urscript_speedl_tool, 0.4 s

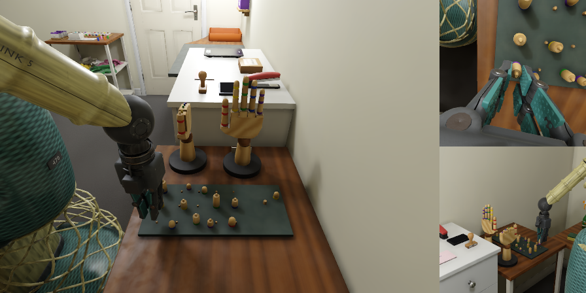R -152 428 349, 1 100 1, 99 -1 -15, 14. Base. Camera 506, 1 58 81, 100 -2 0

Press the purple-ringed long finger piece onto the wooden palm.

speedl(in_tool([0.187, -0.024, -0.186, -0.01, -0.01, -0.10]), a=5)
rq_move(254)
set_base([0.000, 0.000, 0.000])
